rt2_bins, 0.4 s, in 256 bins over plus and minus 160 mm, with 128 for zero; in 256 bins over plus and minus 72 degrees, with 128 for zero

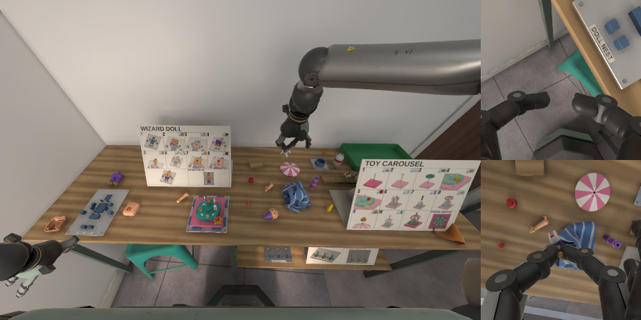R 605 -181 265, 21 -3 -98, 29 -95 9, 0, tips 0 -10 144, 23 78 145, 0 6 147, -23 77 145. L 275 599 72, 26 36 -89, 82 -58 1, 20, tips 0 20 129, 23 -103 129, 0 -18 130, -23 -103 129. Base. Head 0 46. Camera 134 2 676, 69 0 -72, 0 -100 0

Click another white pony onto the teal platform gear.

0 105 197 128 127 128 152 255 128 128 128 128 128 128 128 128 128 128 128 128 128 128 128 128 128 128 213 128 128 128 128 128 128 128 128 128 128 128 128 128 128 128 128 128
